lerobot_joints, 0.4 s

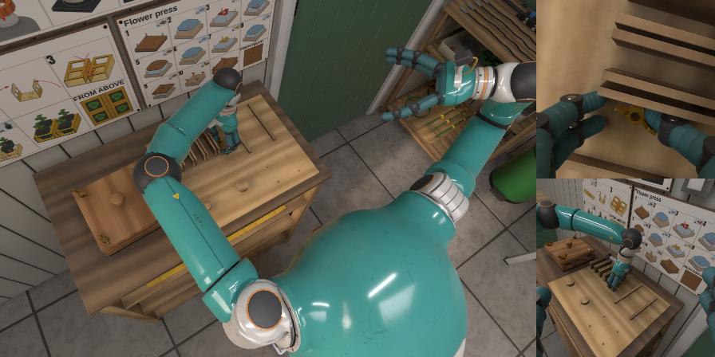R joints 48 86 63 137 -61 81 -68, 317 -218 390, 66 67 -34, 74 -65 15, 126, tips 0 -75 146, 12 74 147, -12 74 147. L joints 121 38 -83 75 -83 94 75, 562 50 27, -7 13 -99, 98 22 -4, 33, tips 0 26 145, 12 -25 147, -12 -25 146. Torso joints 349. Base. Camera 83 292 892, 32 -31 -89, -54 -84 10
{"right_j1.pos": 48.3, "right_j2.pos": 85.9, "right_j3.pos": 63.2, "right_j4.pos": 136.7, "right_j5.pos": -61.2, "right_j6.pos": 81.0, "right_j7.pos": -68.2, "right_grip.pos": 100, "right_thumb_x.pos": 0.0, "right_thumb_y.pos": -74.9, "right_thumb_z.pos": 145.6, "right_index_x.pos": 11.5, "right_index_y.pos": 73.6, "right_index_z.pos": 146.7, "right_middle_x.pos": -11.5, "right_middle_y.pos": 73.6, "right_middle_z.pos": 146.7, "left_j1.pos": 121.2, "left_j2.pos": 38.0, "left_j3.pos": -82.7, "left_j4.pos": 74.7, "left_j5.pos": -82.8, "left_j6.pos": 94.0, "left_j7.pos": 75.1, "left_grip.pos": 27, "left_thumb_x.pos": 0.0, "left_thumb_y.pos": 25.5, "left_thumb_z.pos": 145.1, "left_index_x.pos": 11.5, "left_index_y.pos": -24.8, "left_index_z.pos": 147.0, "left_middle_x.pos": -11.5, "left_middle_y.pos": -25.2, "left_middle_z.pos": 146.4, "t1.pos": 348.8, "forward.pos": 0.0, "left.pos": 0.0, "turn_left.pos": 0.0}

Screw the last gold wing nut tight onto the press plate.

{"right_j1.pos": 48.3, "right_j2.pos": 85.9, "right_j3.pos": 63.2, "right_j4.pos": 136.7, "right_j5.pos": -61.2, "right_j6.pos": 81.0, "right_j7.pos": -68.2, "right_grip.pos": 100, "right_thumb_x.pos": 0.0, "right_thumb_y.pos": -74.9, "right_thumb_z.pos": 145.6, "right_index_x.pos": 11.5, "right_index_y.pos": 73.6, "right_index_z.pos": 146.8, "right_middle_x.pos": -11.5, "right_middle_y.pos": 73.6, "right_middle_z.pos": 146.8, "left_j1.pos": 119.8, "left_j2.pos": 42.4, "left_j3.pos": -80.6, "left_j4.pos": 84.3, "left_j5.pos": -83.4, "left_j6.pos": 89.4, "left_j7.pos": 77.9, "left_grip.pos": 27, "left_thumb_x.pos": 0.0, "left_thumb_y.pos": 25.5, "left_thumb_z.pos": 144.7, "left_index_x.pos": 11.5, "left_index_y.pos": -25.3, "left_index_z.pos": 146.8, "left_middle_x.pos": -11.5, "left_middle_y.pos": -25.1, "left_middle_z.pos": 146.5, "t1.pos": 348.8, "forward.pos": -0.1, "left.pos": 0.0, "turn_left.pos": 0.0}
